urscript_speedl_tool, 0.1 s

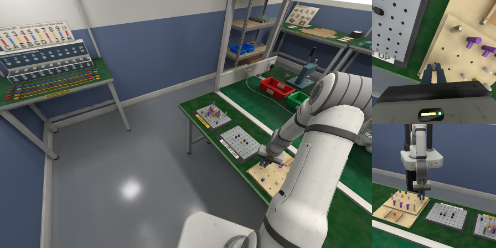R 420 745 417, 0 100 -1, 88 0 -48, 11. Base. Camera 1551, 0 72 70, 100 0 0

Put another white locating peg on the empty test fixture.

speedl(in_tool([0.138, -0.114, -0.026, 0.00, 0.00, 0.00]), a=5)
rq_move(255)
set_base([0.000, 0.000, 0.00])
